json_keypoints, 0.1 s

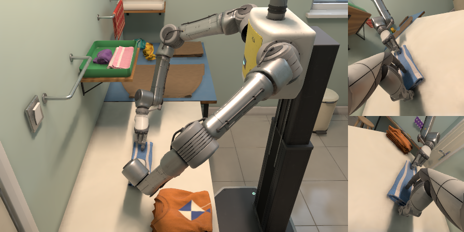R 581 -46 21, 10 15 -98, 0 99 15, 37, tips 13 14 134, 16 88 135, 7 47 80, -11 43 71. L 578 187 21, 10 -15 -98, 0 99 -15, 38, tips 13 -13 134, 16 -88 135, 7 -48 80, -10 -43 71. Base. Camera 441 1108 984, -1 -82 -57, -100 2 -1
{"right": {"points": [568.4, -64.7, 139.0, 580.8, -74.6, 16.7, 580.7, -18.4, 25.4], "thumb": [12.7, 14.4, 133.6], "index": [16.5, 87.9, 135.5], "middle": [6.6, 47.1, 80.4], "ring": [-11.1, 43.4, 71.0]}, "left": {"points": [565.1, 205.2, 139.1, 577.6, 215.6, 16.7, 577.8, 158.1, 25.7], "thumb": [12.5, -13.4, 133.6], "index": [16.2, -88.2, 135.4], "middle": [6.6, -47.6, 80.4], "ring": [-10.4, -43.4, 71.1]}, "base": [0.0, 0.0, 0.000]}

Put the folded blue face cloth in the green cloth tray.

{"right": {"points": [568.6, -66.0, 135.9, 580.9, -72.3, 13.6, 580.8, -19.1, 22.8], "thumb": [12.7, 16.4, 133.6], "index": [16.5, 84.9, 135.5], "middle": [7.1, 47.0, 80.6]}, "left": {"points": [564.4, 205.7, 136.8, 577.8, 213.2, 14.7, 577.9, 159.1, 23.7], "thumb": [12.5, -16.4, 133.6], "index": [16.2, -85.2, 135.4], "middle": [6.5, -47.5, 80.4], "ring": [-10.4, -43.3, 71.2]}, "base": [0.1, 0.0, 0.000]}
